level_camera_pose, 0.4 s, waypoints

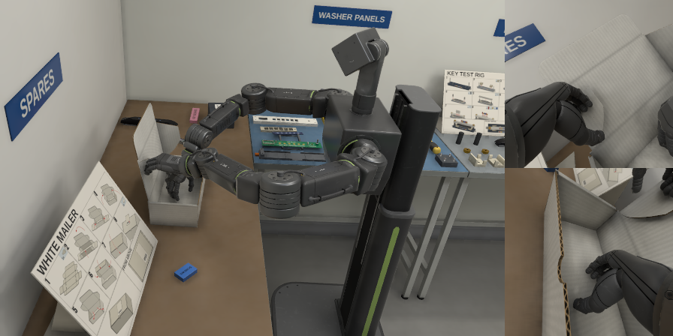R -159 891 1301, 8 99 9, -67 11 -74, 47, tips 12 11 105, 18 72 106, 3 70 105, -11 68 102, -23 70 92. L -218 752 1192, -44 85 30, 84 50 -20, 44, tips 13 -11 104, 18 -68 105, 3 -67 106, -11 -68 102, -23 -71 91. Base. Camera 1709, 4 51 86, 100 -8 0
R460723575508599509433511426047t500500500i500500500m500500500r500500500l500500500 L445688548456585530584550480044t500500500i500500500m500500500r500500500l500500500 B500500500

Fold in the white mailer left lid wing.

R460725576509599510433514427067t500491500i500512499m500511500r500509500l500508499 L461687548471592525590535473046m500496500
